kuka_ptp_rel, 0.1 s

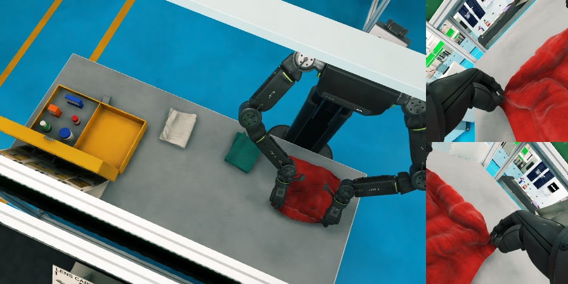R joints 48 27 -103 87 -1 -53 95, 470 -60 51, 8 1 -100, 98 17 8, 0, tips 13 38 102, 19 48 105, 6 47 104, -8 36 47, -18 35 43. L joints 39 40 -92 94 -6 -54 96, 455 158 50, 9 0 -100, -100 -1 -9, 0, tips 14 -36 102, 20 -48 105, 5 -46 104, -9 -36 47, -18 -35 43. Torso joints 917. Base. Camera 1040 -245 1894, -36 -10 -93, -41 91 6

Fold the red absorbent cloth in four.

R: PTP_REL {A1 0.23, A2 0.77, A3 0.02, A4 1.87, A5 0.12, A6 -1.08, A7 -0.18}
L: PTP_REL {A1 0.10, A2 0.82, A3 0.04, A4 1.76, A5 0.19, A6 -0.92, A7 -0.24}
